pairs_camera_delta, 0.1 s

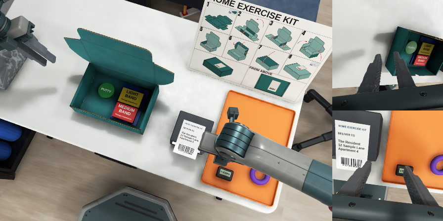R 153 135 906, 0 26 97, 94 32 -8, 71. L -381 -163 944, 40 38 84, 91 -23 -34, 26. Base. Camera 1767, 0 -27 -96

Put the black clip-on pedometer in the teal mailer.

R: position x=+45 y=+50 z=-13 rotation rx=-0.5 ry=+0.2 rz=+0.0 | L: position x=+0 y=+0 z=+0 rotation rx=+0.0 ry=-0.1 rz=+0.0 | base forward=+0 left=+0 turn_left=+0.0
